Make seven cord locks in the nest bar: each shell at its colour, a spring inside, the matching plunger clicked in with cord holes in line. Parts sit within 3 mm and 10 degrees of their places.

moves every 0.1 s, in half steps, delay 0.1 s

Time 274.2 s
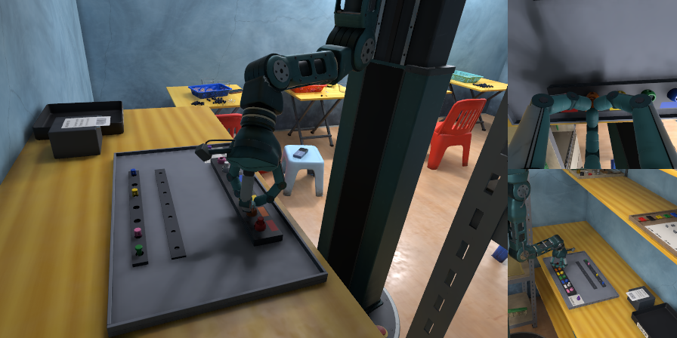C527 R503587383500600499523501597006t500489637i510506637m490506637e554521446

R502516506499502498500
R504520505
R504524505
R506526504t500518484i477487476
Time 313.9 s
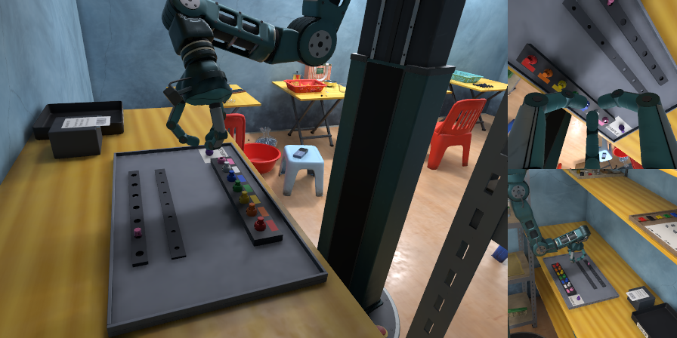C527 R475560394500600500442500581019t500482637i516509637m484509637e525516432

R429452408500478500500
R432474411500462500500
R437490418498450501500
R447498429498456501500
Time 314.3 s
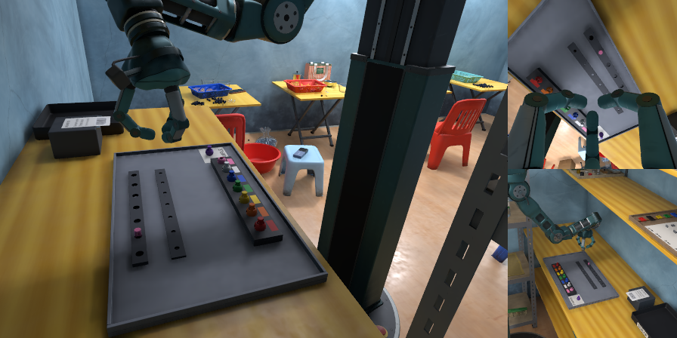C527 R461553374500600501423500564019t500482637i516509637m485509637e504502417

R457500443498472501500
R473500463500486500500
R488500483500494500500
R496500495
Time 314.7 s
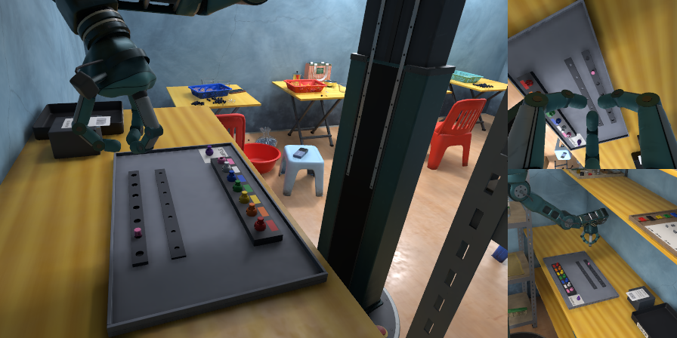C527 R454553365500600501415500552019t500482637i516509637m484509637e495489409

hold
hold
hold
R500504500
R500512500e500512500
